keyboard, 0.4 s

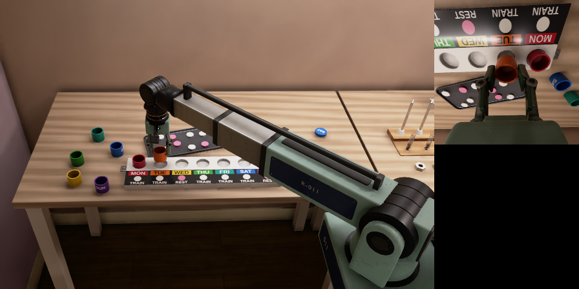R -157 912 1060, 0 100 0, -100 0 -6, 41. Base. Camera 1842, 2 64 77, 100 -3 0

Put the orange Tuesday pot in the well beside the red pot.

> f29 x8
